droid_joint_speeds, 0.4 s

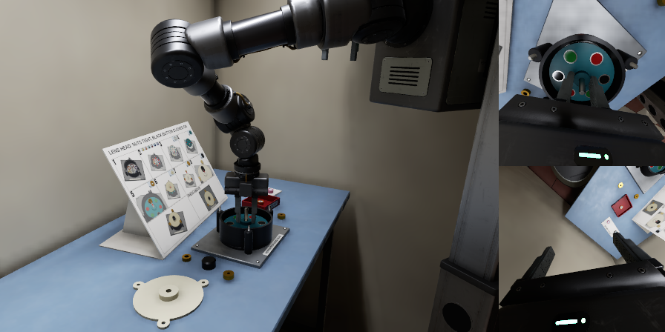R joints 147 -4 -133 104 -30 45 -159, 457 -22 488, 0 0 -100, 0 100 0, 110. L joints 67 62 -115 119 -53 -30 -73, 310 389 68, 0 0 -100, -53 -85 0, 29. Torso joints 925. Base. Camera -454 808 479, 84 -47 -29, -48 -88 2

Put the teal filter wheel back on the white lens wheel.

[0.00, 0.00, 0.00, 0.00, 0.00, 0.00, 0.00, 0.00, -0.01, 0.00, 0.00, 0.00, 0.00, -0.01, 0.00, 0.63, 0.000, 0.000, 0.000, 0.000]
